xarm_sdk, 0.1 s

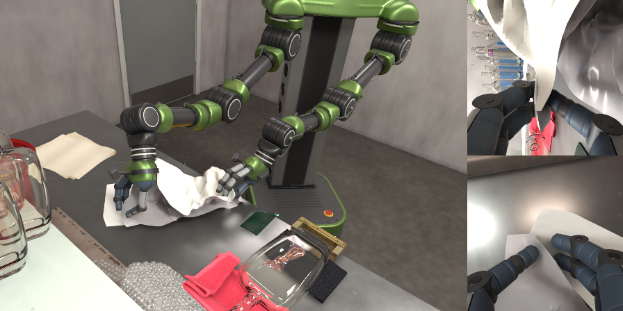R 675 -727 792, 12 -37 -92, -79 -59 13, 13, tips 0 -15 144, 12 15 146, -12 15 146. L 651 -475 822, 59 -78 -21, -12 17 -98, 0, tips 0 8 144, 12 -5 145, -12 -2 145. Camera 1350 -570 1403, -83 13 -55, 11 99 7
right.set_servo_cartesian([674.7, -726.8, 791.9, 171.7, -21.8, -50.1])
right.set_gripper_position(89)
right.move_thumb(0.0, -15.1, 144.5)
right.move_index(11.5, 15.1, 145.8)
right.move_middle(-11.5, 15.2, 145.9)
left.set_servo_cartesian([650.7, -474.7, 821.7, -101.9, 0.2, -143.0])
left.set_gripper_position(0)
left.move_thumb(0.0, 7.7, 143.8)
left.move_index(11.5, -5.0, 144.8)
left.move_middle(-11.5, -2.1, 145.4)

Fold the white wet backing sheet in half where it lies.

right.set_servo_cartesian([675.6, -726.8, 779.3, 171.8, -22.1, -50.1])
right.set_gripper_position(94)
right.move_thumb(0.0, -15.4, 145.0)
right.move_index(11.5, 14.5, 145.9)
right.move_middle(-11.5, 14.6, 146.0)
left.set_servo_cartesian([650.8, -474.5, 822.0, -101.9, 0.2, -142.9])
left.move_thumb(0.0, -4.0, 137.9)
left.move_index(11.5, 2.8, 141.3)
left.move_middle(-11.5, 6.9, 141.0)
